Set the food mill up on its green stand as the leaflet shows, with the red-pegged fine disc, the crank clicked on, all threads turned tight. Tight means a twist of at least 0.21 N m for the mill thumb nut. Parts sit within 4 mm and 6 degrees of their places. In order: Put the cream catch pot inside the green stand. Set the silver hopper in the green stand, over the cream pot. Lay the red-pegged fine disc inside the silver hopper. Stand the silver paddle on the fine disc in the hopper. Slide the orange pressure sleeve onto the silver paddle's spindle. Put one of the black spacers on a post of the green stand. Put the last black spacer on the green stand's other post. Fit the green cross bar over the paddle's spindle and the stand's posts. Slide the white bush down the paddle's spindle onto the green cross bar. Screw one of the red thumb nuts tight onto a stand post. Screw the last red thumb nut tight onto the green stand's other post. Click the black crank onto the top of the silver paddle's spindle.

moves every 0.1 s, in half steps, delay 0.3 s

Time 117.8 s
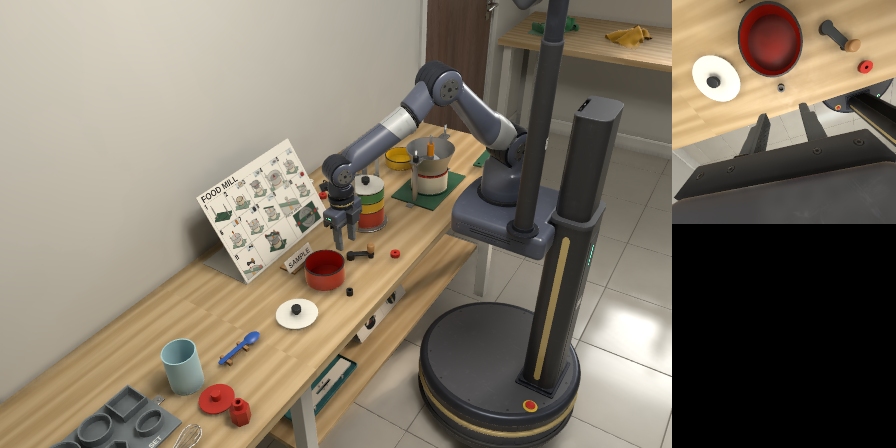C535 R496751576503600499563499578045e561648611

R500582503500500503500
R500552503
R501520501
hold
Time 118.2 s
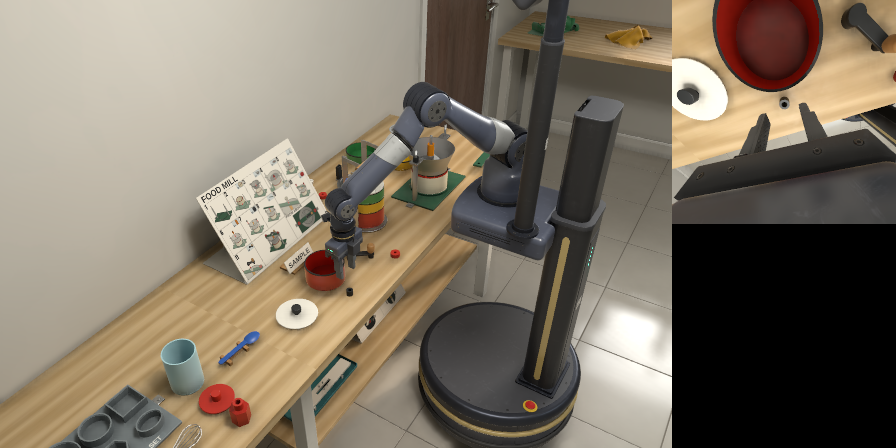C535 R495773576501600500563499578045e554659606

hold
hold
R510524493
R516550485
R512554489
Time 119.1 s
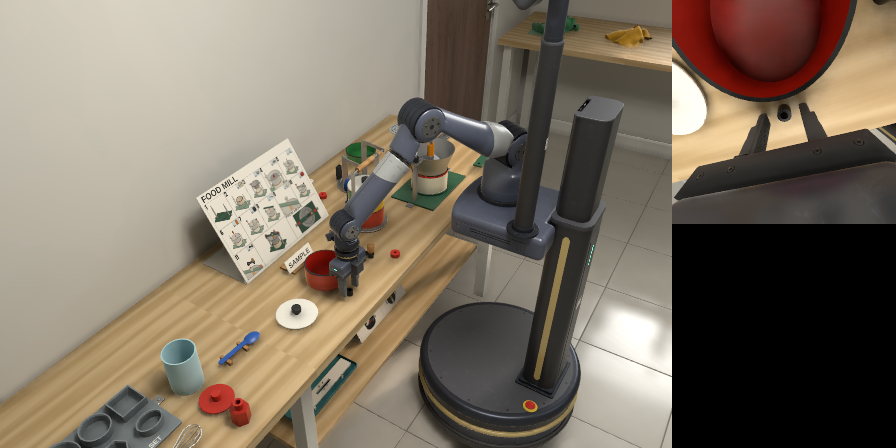C535 R497789574500600500563500577045e550668602

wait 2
R501498501500500500460
R501498501500500500460
R501498501500500500461
hold
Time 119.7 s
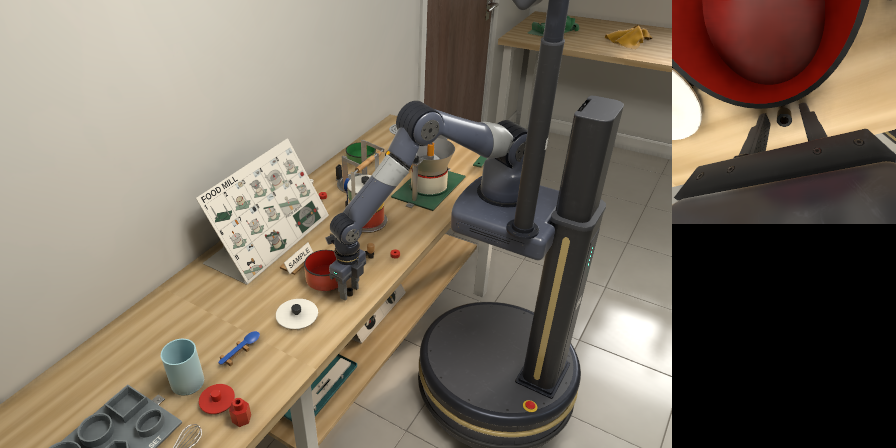C535 R497792574500600500563500577045e549670602

hold
hold
R503496500
R503492500
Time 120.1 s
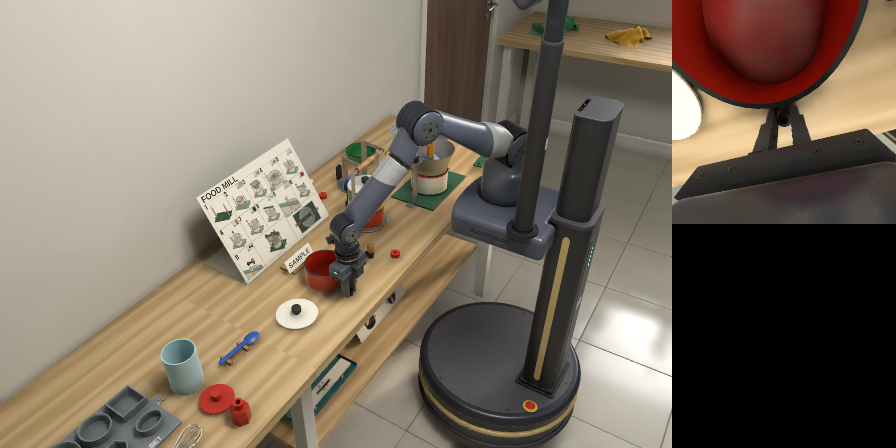C535 R497791574500600500563500577019e549670602

R501472501
R501444501
R508418506
R518398516
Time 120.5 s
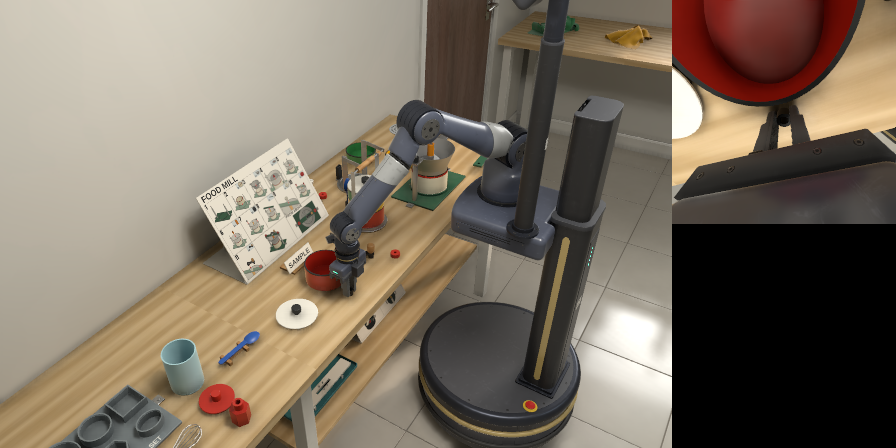C535 R497790574500600500563500577019e549670602

R537404536
R563432564500498500500
R580458581
R584468583
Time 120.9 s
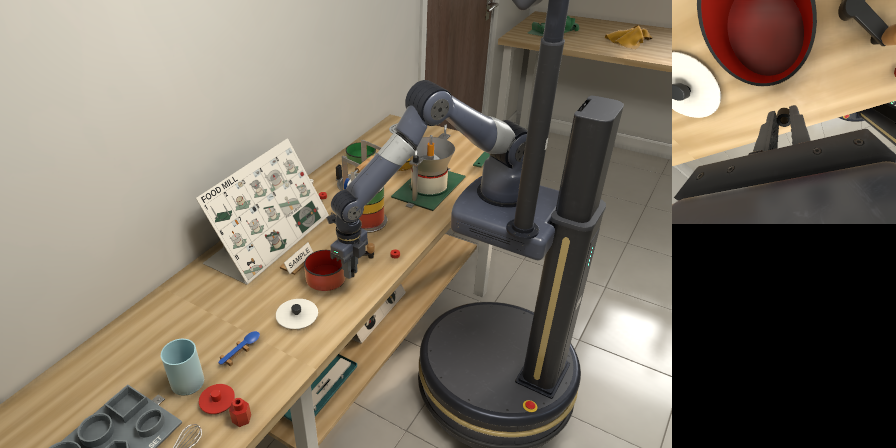C535 R500771576500600500563500578019e555658605

R587470586
R588472587
R587472586501498499500
R585472587
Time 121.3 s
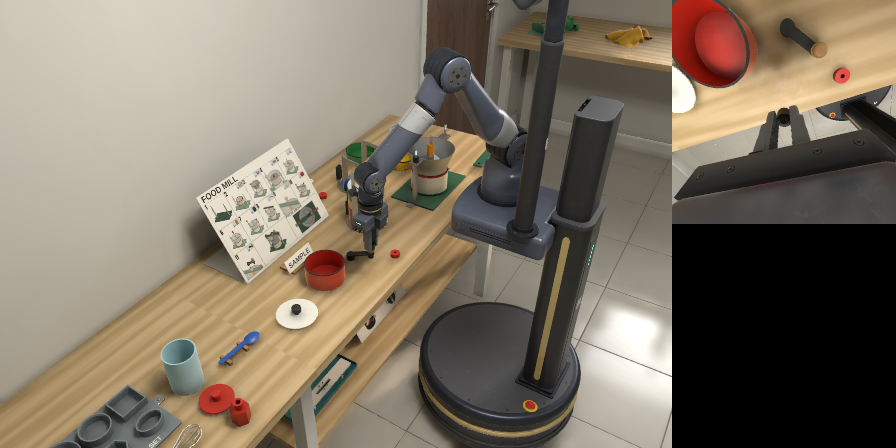C535 R516762593499600499562501578019e567641616

R584472589
R580472590
R577472593
R574472598500498500500
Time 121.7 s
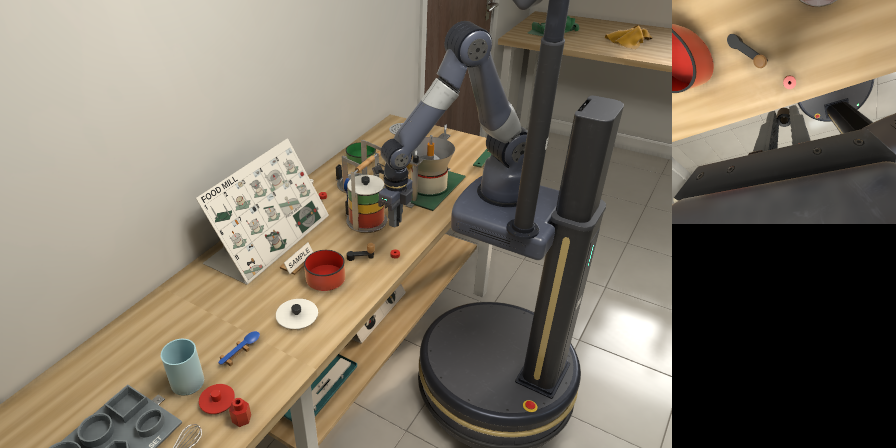C535 R535756612500600500562501579019e581629627

R568472598
R564472599503498500500
R562470606
R557470606
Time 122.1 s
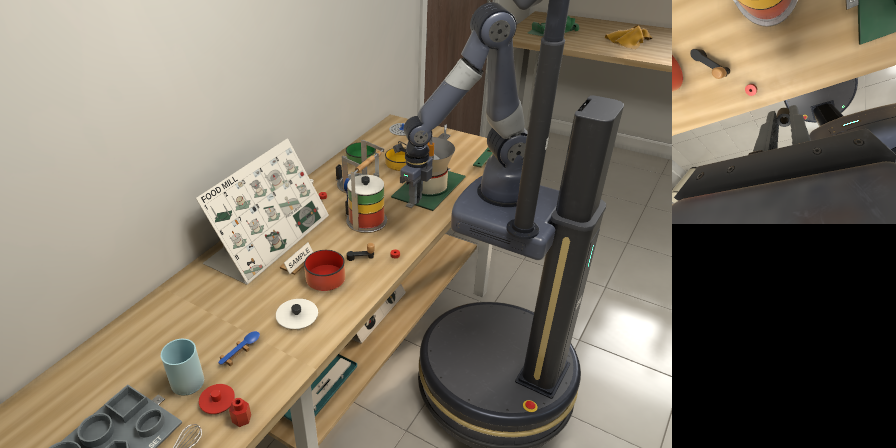C535 R551750633499600499561501579019e599622638

R552472608
R546472610501498499500
R541470613
R536470617503498497500
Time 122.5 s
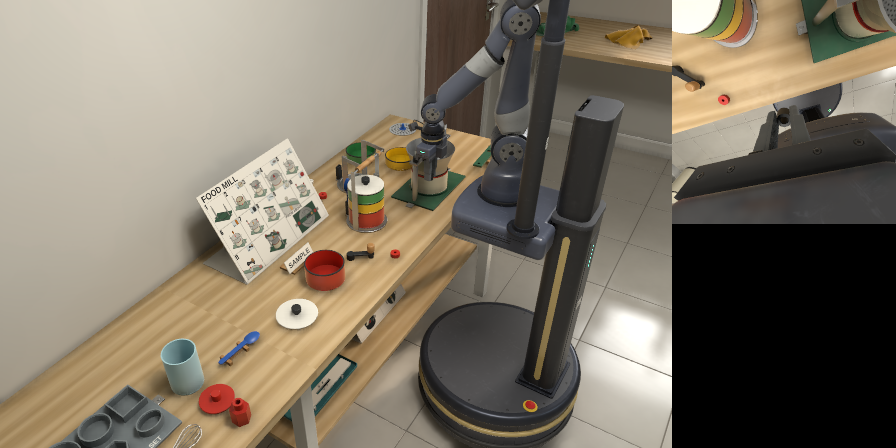C535 R565743655499600499561501580019e616619642

R535472618
R531472620
R528472620
R529470621501498499500
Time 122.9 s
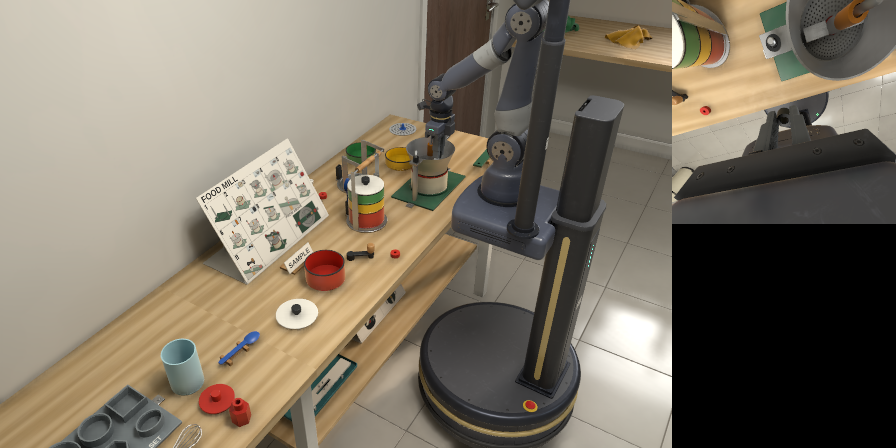C535 R573738676499600499560501580019e621619640

R529472621
R529472621
R528472620
R529472621503498500500
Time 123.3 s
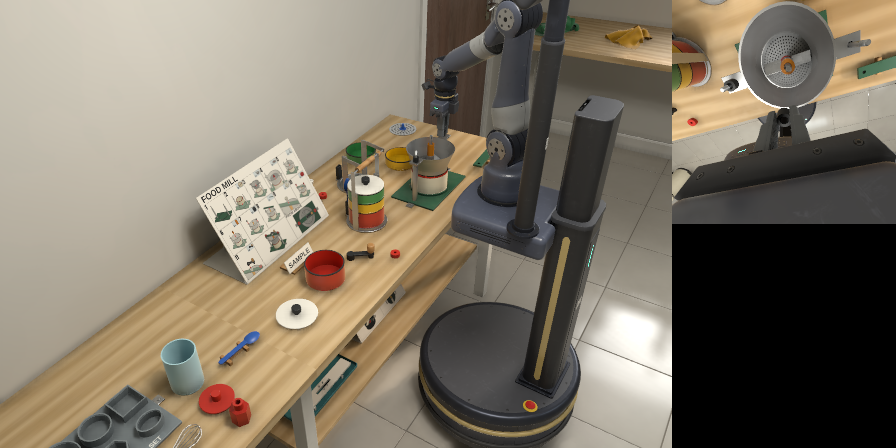C535 R581731705499600500559501581019e617619647

R524494598
R515528560
R505540526
hold
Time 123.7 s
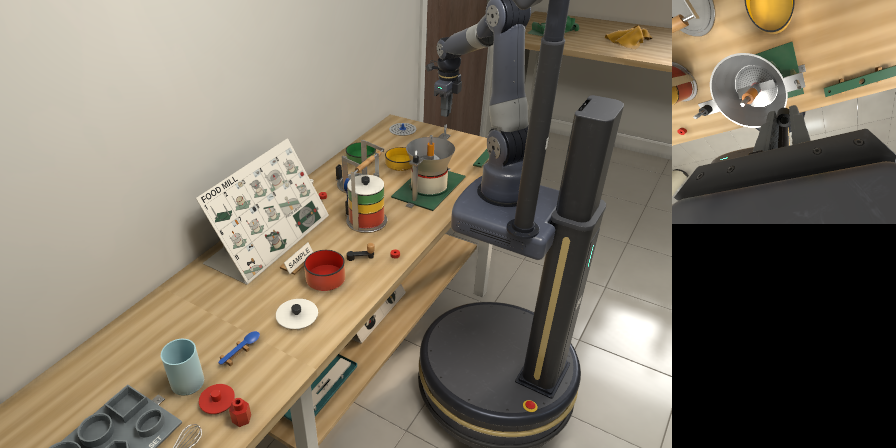C535 R587726727499600500558500581019e613621660

R501504501500500500500
hold
R500500500
hold
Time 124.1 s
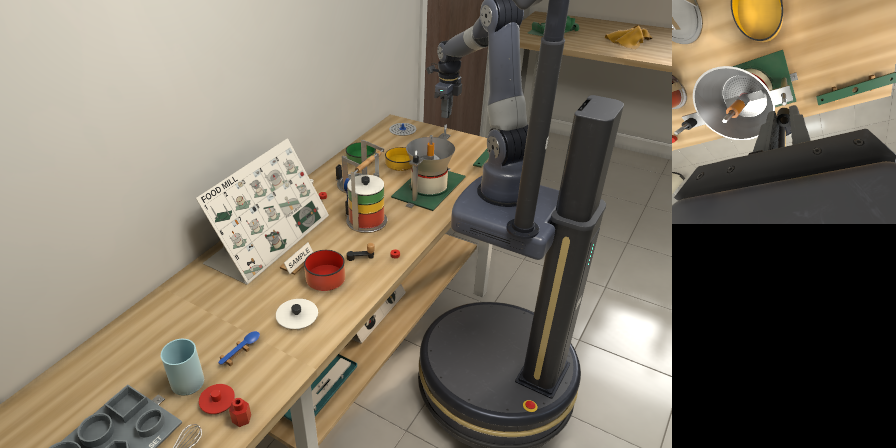C535 R589731736500600501558500582019e611624669

hold
R497500500
hold
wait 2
R501520501
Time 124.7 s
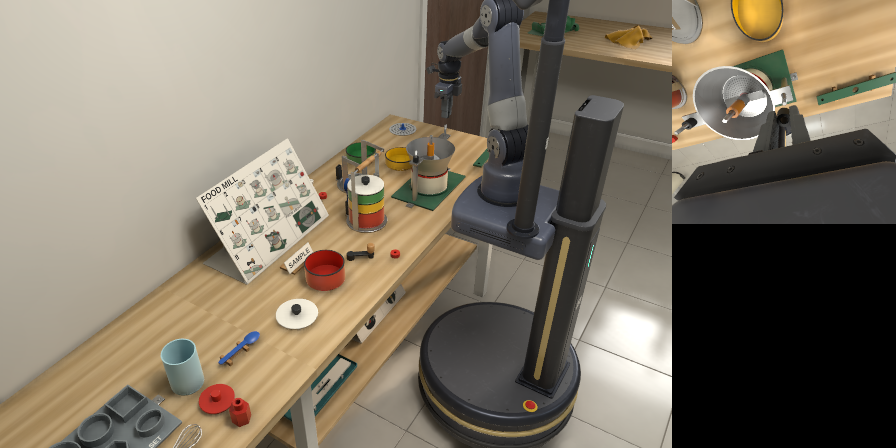C535 R588732736500600500558500582019e611624669

R503540503
R501538501
R500526500
R500526500
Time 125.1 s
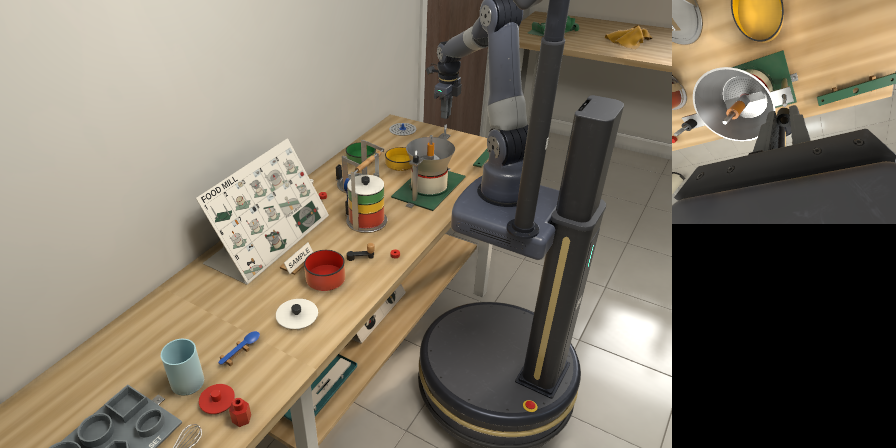C535 R588733736500600500558500582019e611624670

R500530500
R500538500
R500540500
R501532499
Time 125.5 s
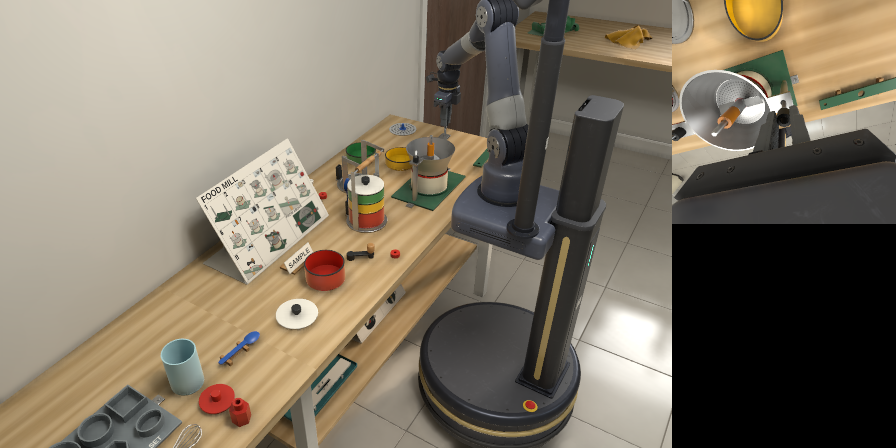C535 R588741736500600500558500582019e609626675

R501522499
hold
R500502500
hold
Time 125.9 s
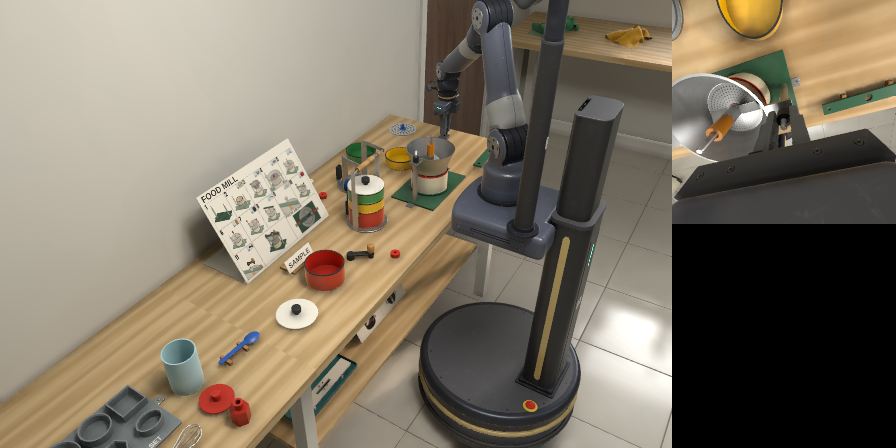C535 R588749736500600500558500582019e608629680

hold
R500500500500500500518
hold
hold
R501498499
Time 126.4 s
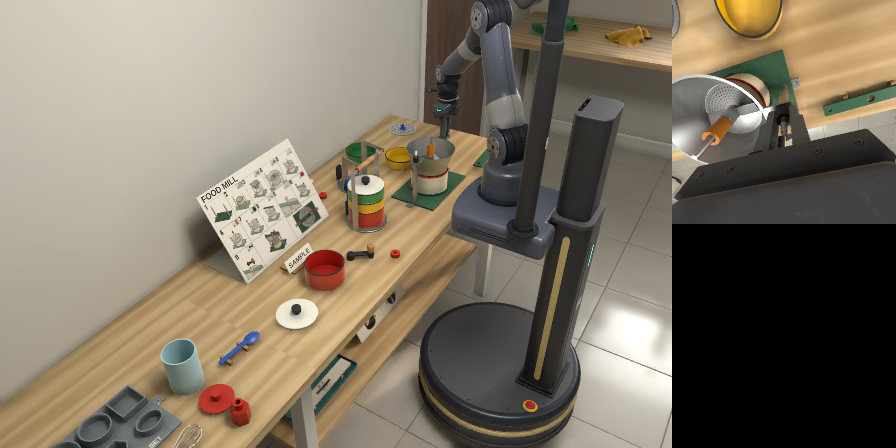C535 R588750736500600500558500582019e607629681

hold
hold
R500480500
R500446500
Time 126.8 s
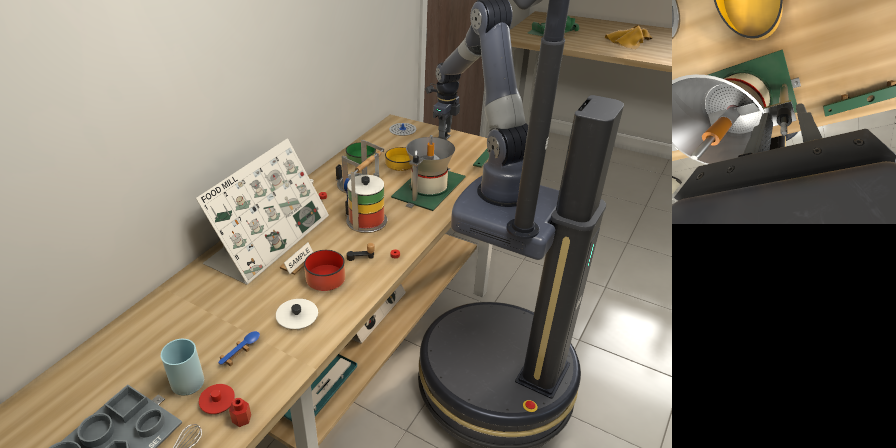C535 R588750736500600500558500582037e607629681

R510420502500508500521
R525410509500520500500
R547432524500542500500
R574470537500566500500
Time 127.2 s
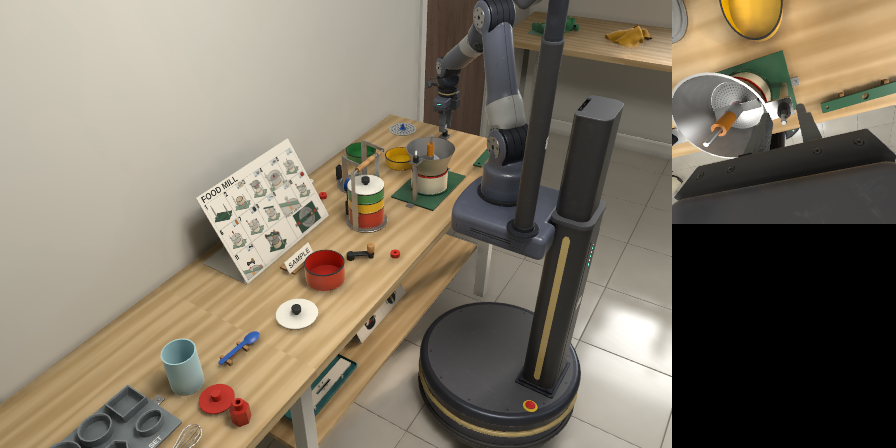C535 R588742737500600500559500581037e608627677

R591494546499582499500
R596500549499586499500
R593502549500586500500
R595508548500588500500
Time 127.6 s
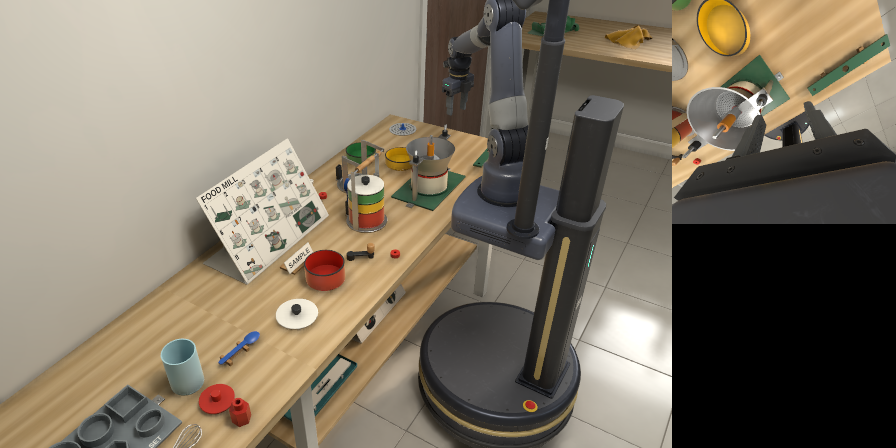C535 R601731743500600501585500553058e614625672

R589526545500584500500
R582552543501580499500
R566580534501564499500
R539602521500542500500
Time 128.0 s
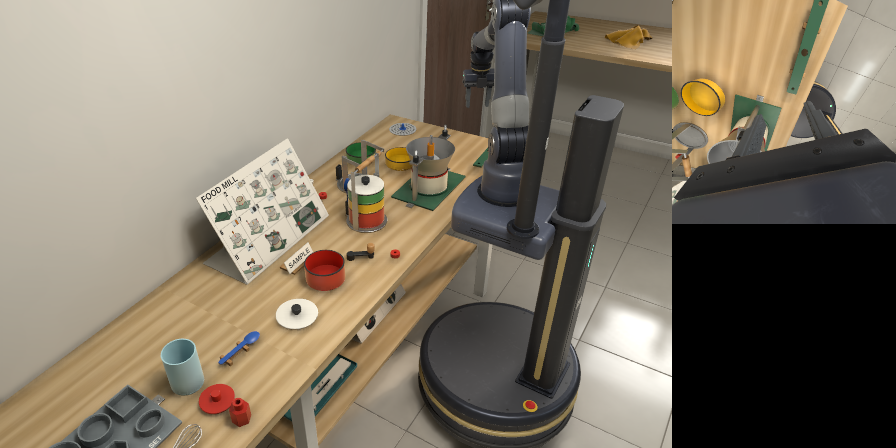C535 R622732753499600500600501490058e620628680

R518614510500524500500
R504614502501512499500
R499602499501508499500
R499584499
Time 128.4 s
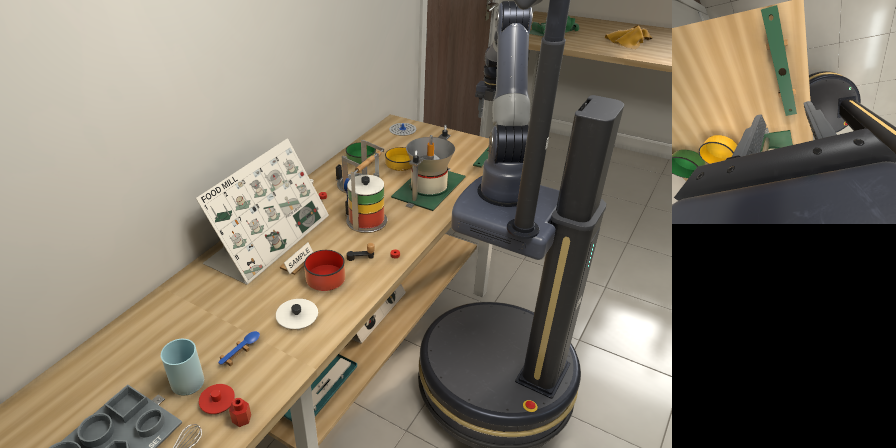C535 R634751760499600500587501450058e627636694

R499552499501502499500
R500522497
hold
hold
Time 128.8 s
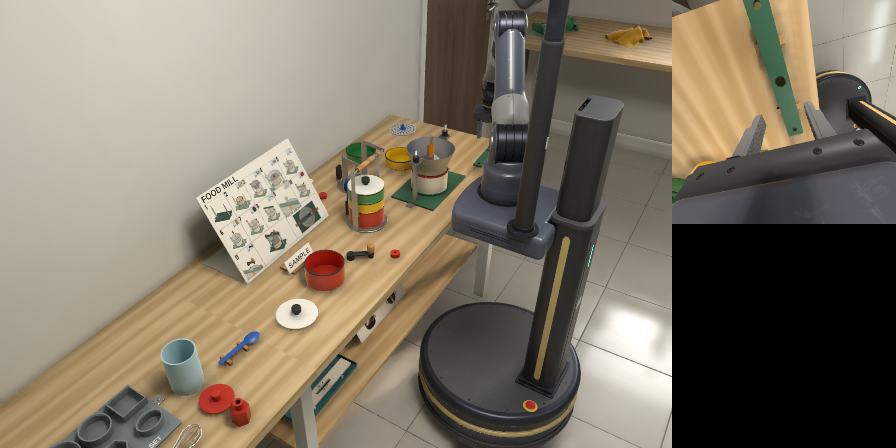C535 R634771760500600500584500446058e628646706

hold
hold
R499526496
R499554493500502500500
R499562496
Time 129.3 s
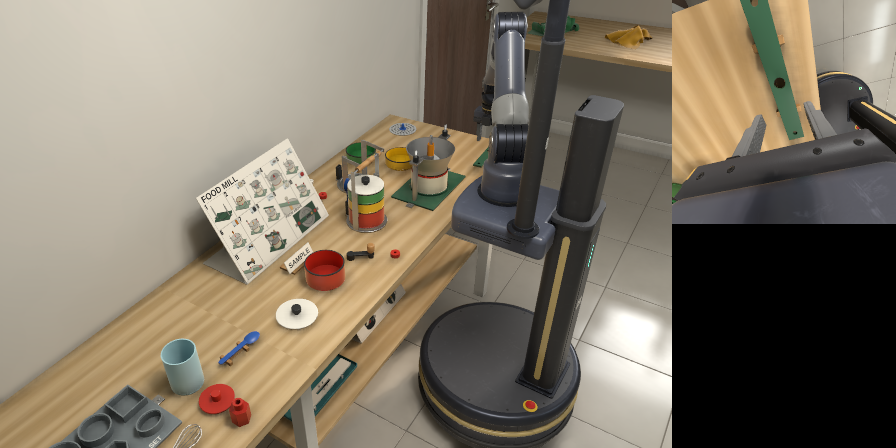C535 R634774760500600500584500445058e628648707

R500556497
R500546500
R500536500
R499518499
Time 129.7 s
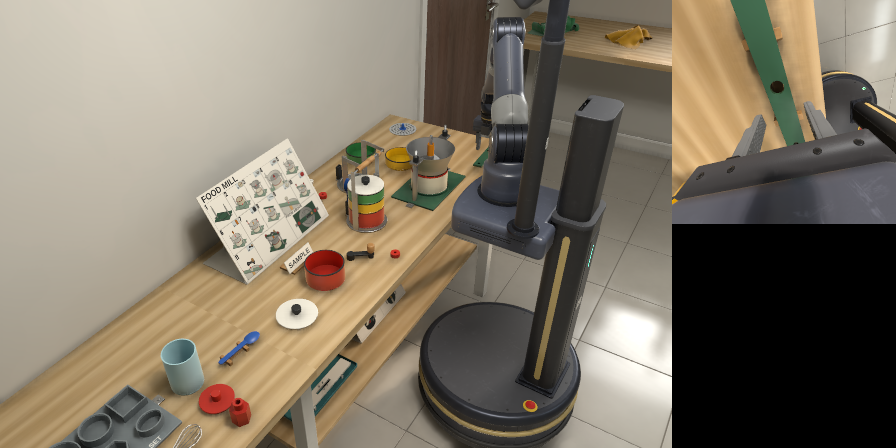C535 R634783759500600500583500444058e629653712

R500504497
hold
hold
hold
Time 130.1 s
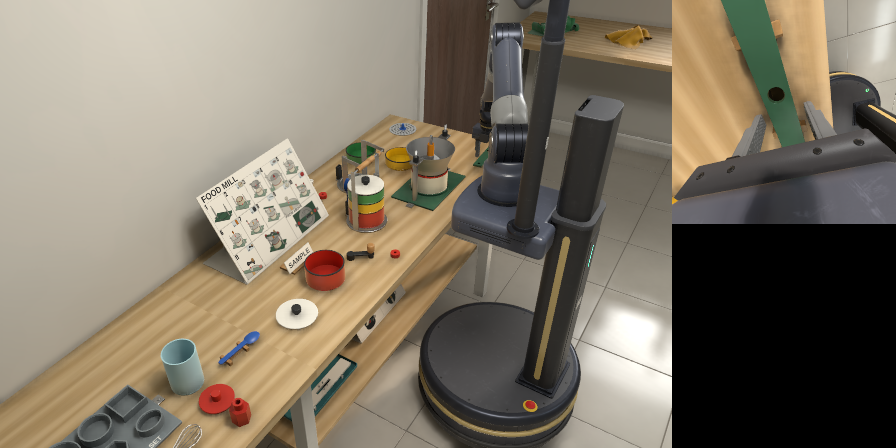C535 R634791759500600500583500444058e629658716

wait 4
R501498499501500501460
R501498499501500501460
R499498499500500500460
R499498499500500500460
R499498499500500500465
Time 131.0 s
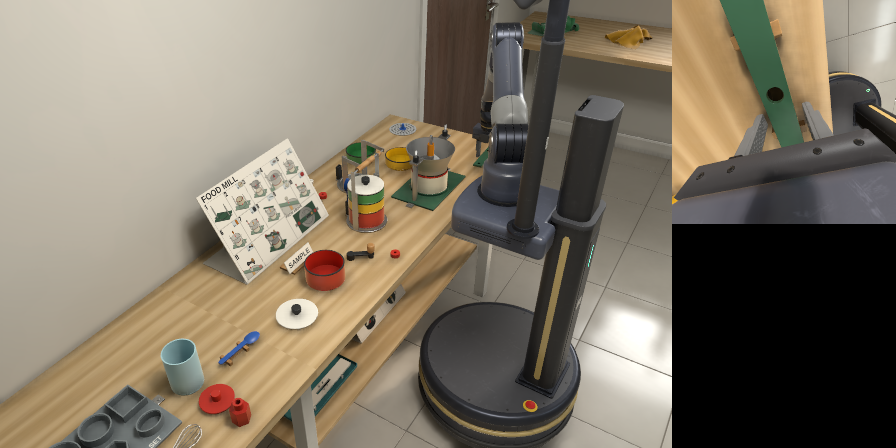C535 R634791759499600501583501445049e629658716

hold
R500496500
R501492499
R501472499
R500442497
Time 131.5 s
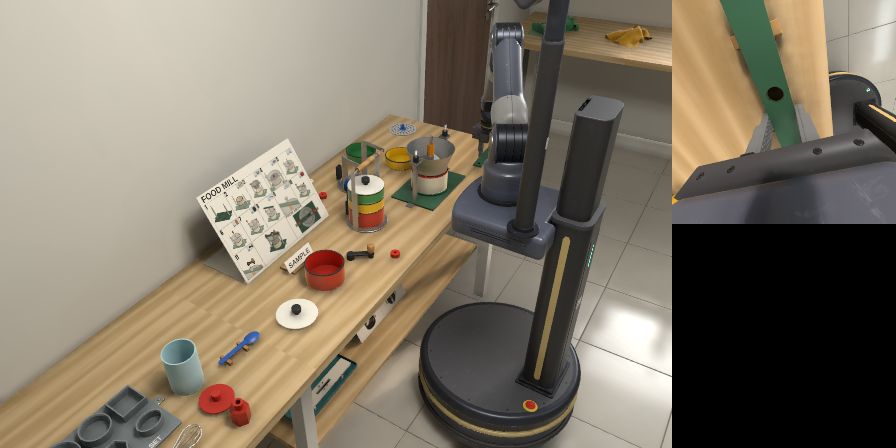C535 R634791759500600500583501445033e629658716

R497412494
R497390489
R492386466
R485406435
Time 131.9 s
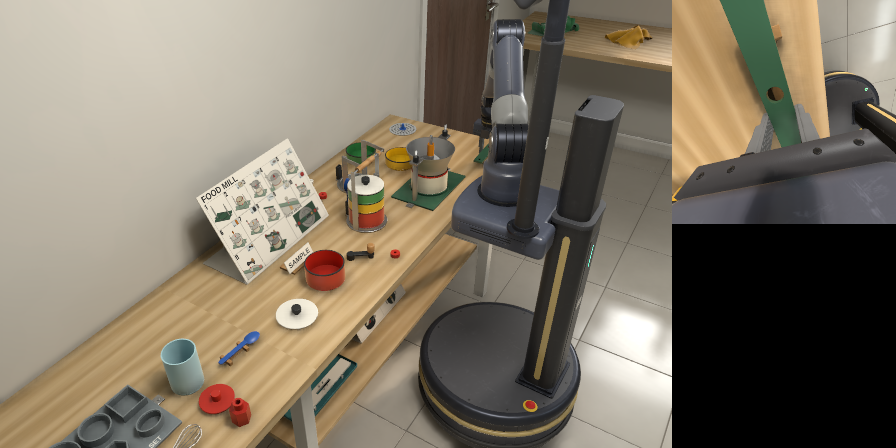C535 R634784759499600501583501445033e629654712

R477424409500502500500
R473444393
R465452387
R456454393497502500500
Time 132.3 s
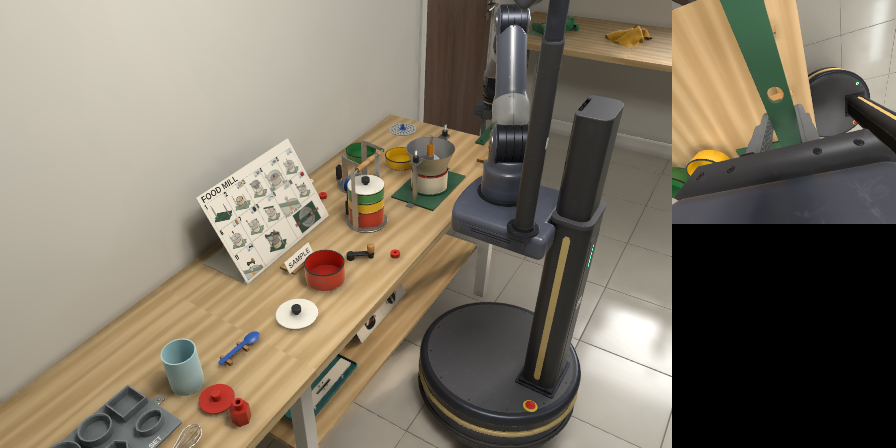C535 R632761751500600501583501445033e627638696

R442454401
R425454414
R410456431500502500500
R398456445
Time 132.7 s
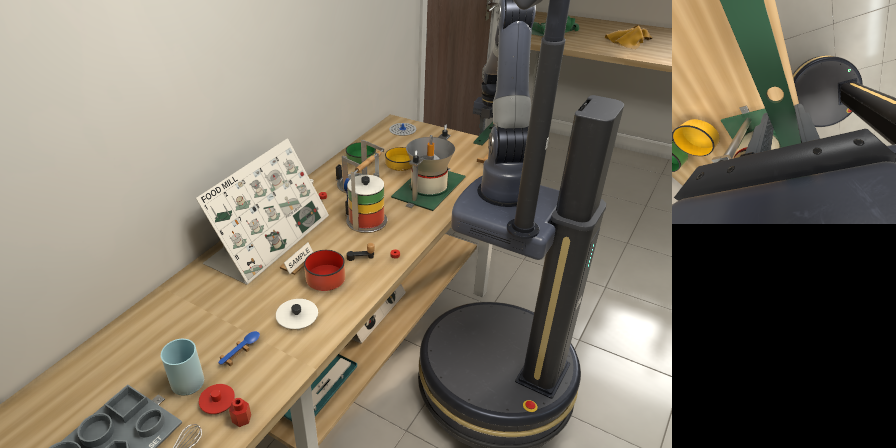C535 R625750728500600501582501443033e622625674

R392460459
R385460469
R383462473499502501500
R380462473
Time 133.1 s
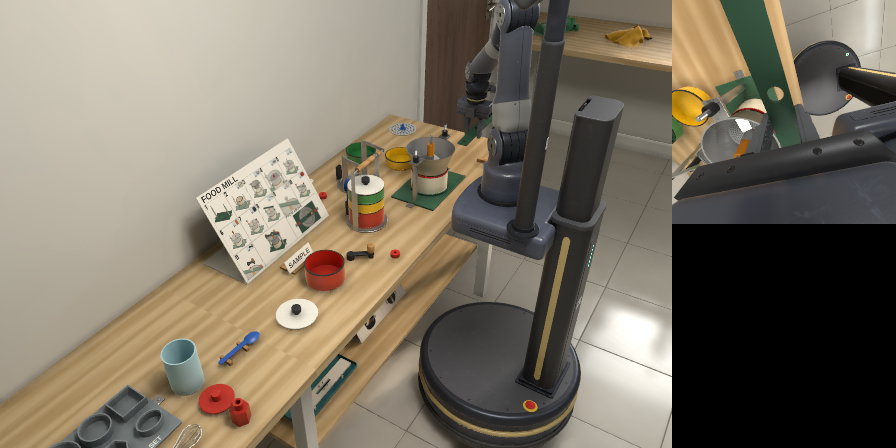C535 R609741714501600501582500442033e618620654

R403484479
R442524489
R472538496
R490522498
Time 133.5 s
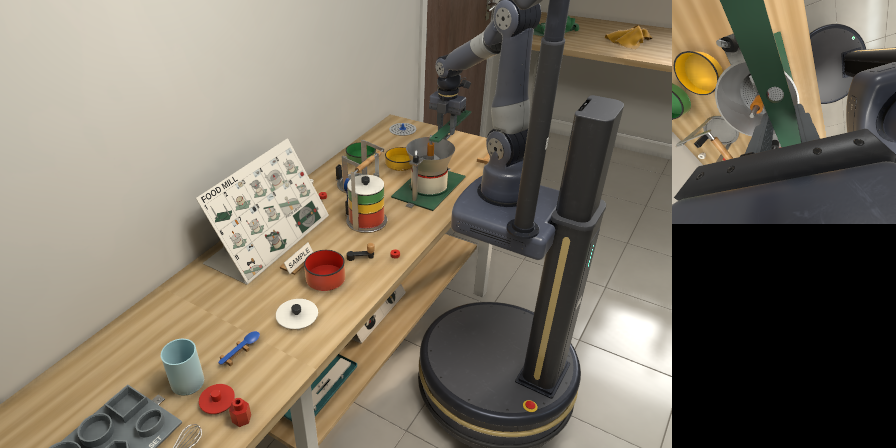C535 R584732706501600500581500442033e616619649

hold
hold
hold
hold
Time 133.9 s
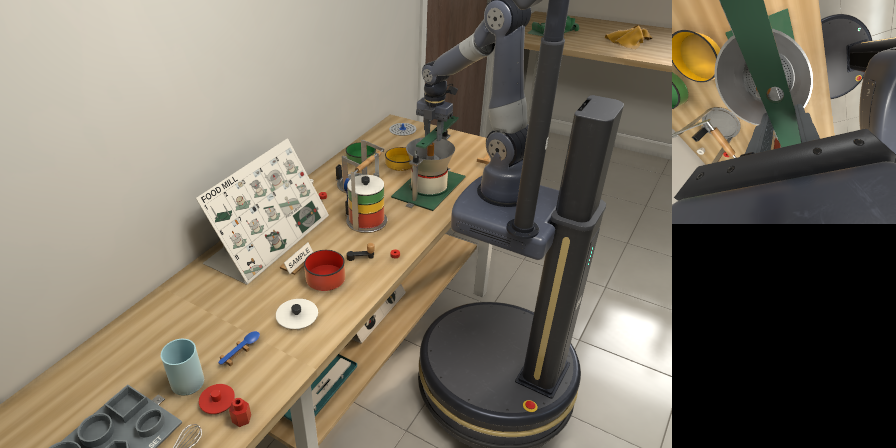C535 R573736703500600500581500442033e611620653

hold
R500500503
R501500504
hold
hold
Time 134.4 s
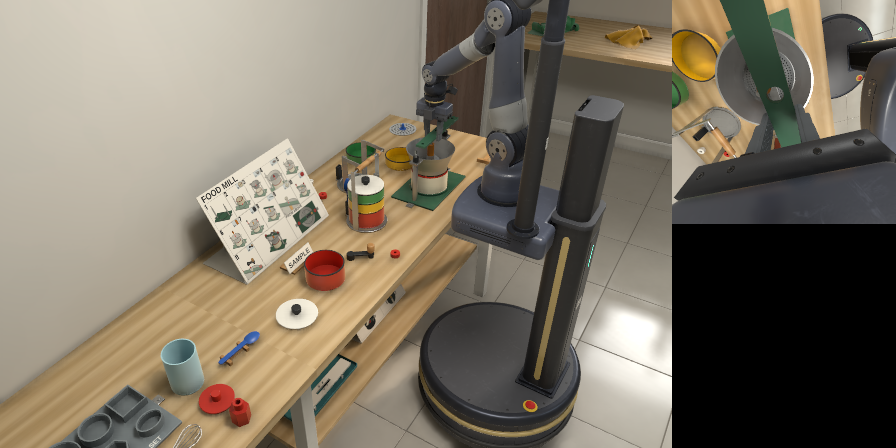C535 R572736703500600500581500442033e611620653

hold
R488502508
R476506515
R476510515
R486510511
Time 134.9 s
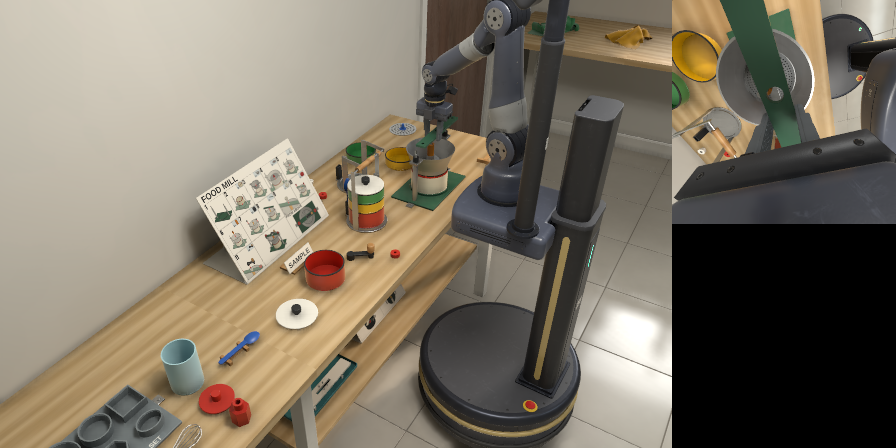C535 R572736704500600500581500442033e611620654

R494512505
R499514501
R500514500
R501512499
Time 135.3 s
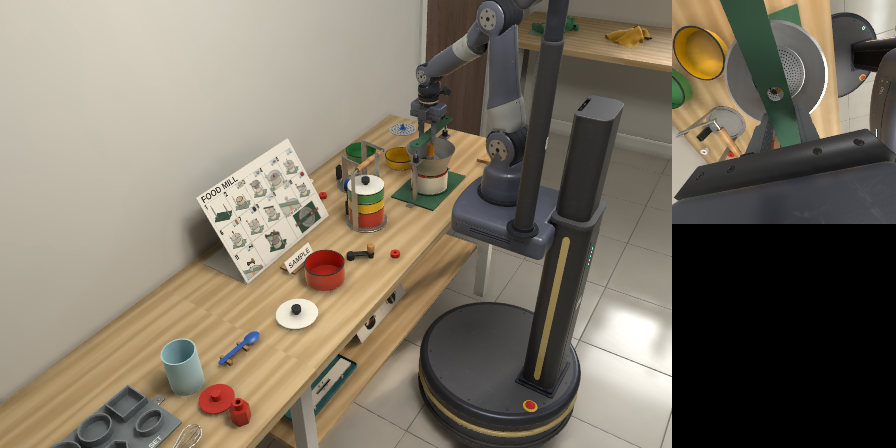C535 R568738707500600500581500442033e607622658

R501512499
R503512500
R501518501
R500524500
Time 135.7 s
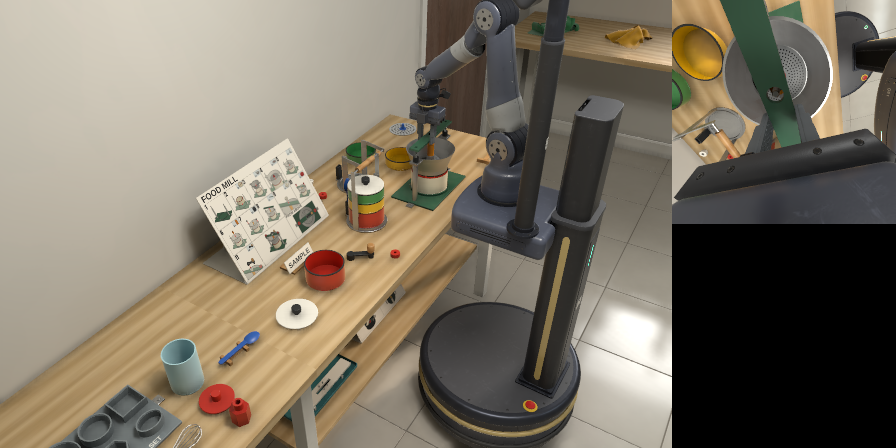C535 R568741707500600500581500442033e605622660

R500524500
R501516499
R503508500
hold
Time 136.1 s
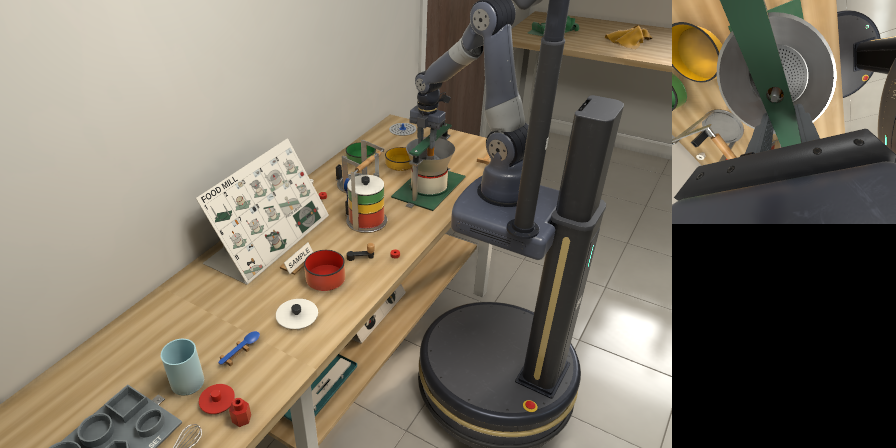C535 R568746707500600500581500442033e603623663

hold
R500498500
R500498500500500500518
hold
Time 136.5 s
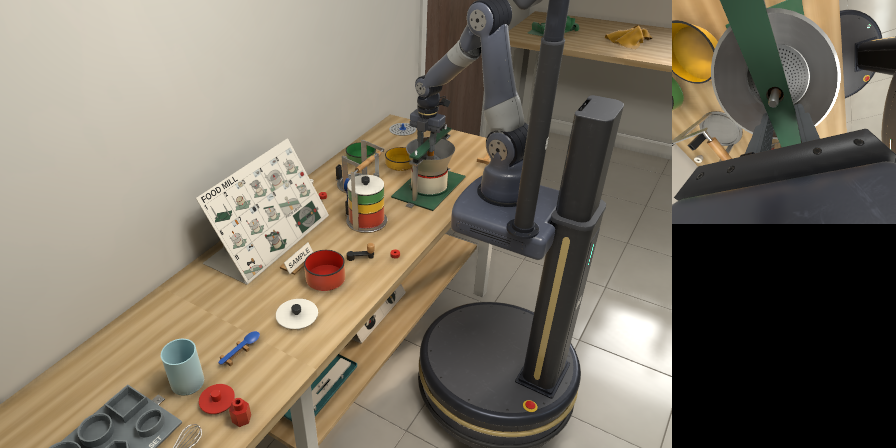C535 R568748707500600500581500442033e602624664

hold
hold
R500494500
R501464499
R499436501
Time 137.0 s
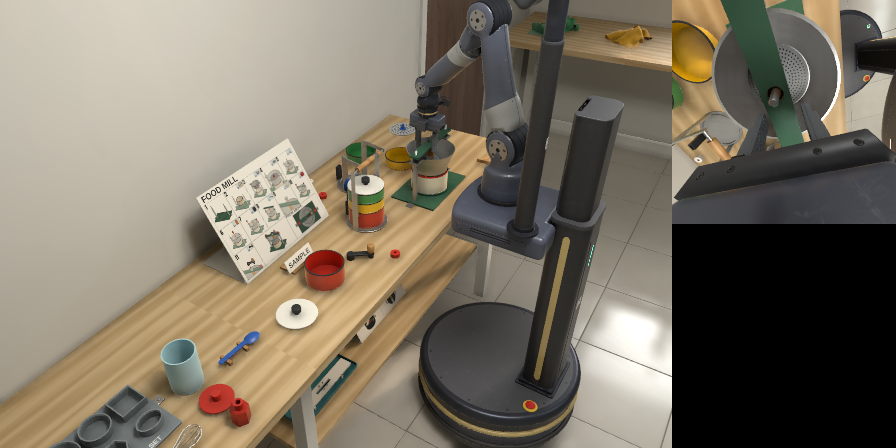C535 R568748707500600500581500442049e602624664

R474438511501492499500
R443456521503482497500
R414490532507474496500
R400518537509470495500
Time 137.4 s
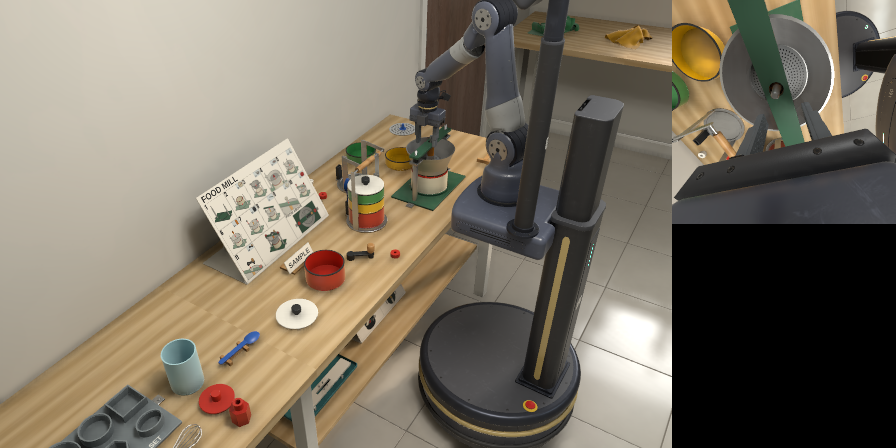C535 R567741707500600500581500442051e606622660

R394528540510466496500
R391530539511466497500
R394528540511468497500
R394528540510466499500
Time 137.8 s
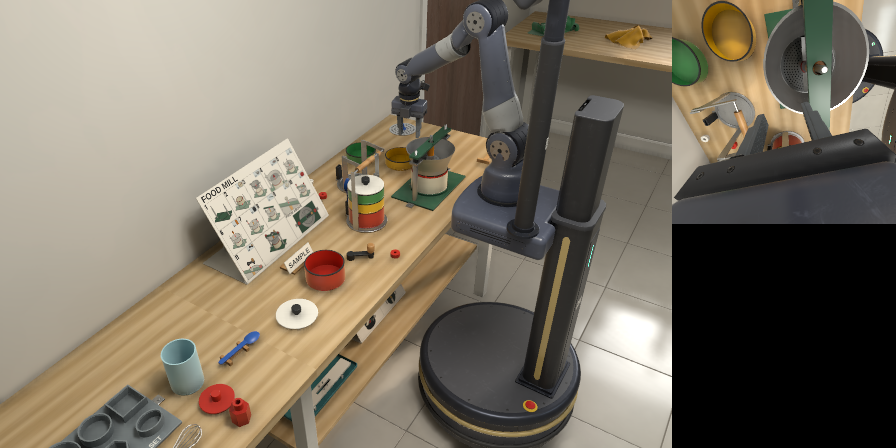C535 R550737713503600505590499457051e597625664

R391528539511466500500
R393528538511466500500
R392532534513462502500
R389536531514458503500
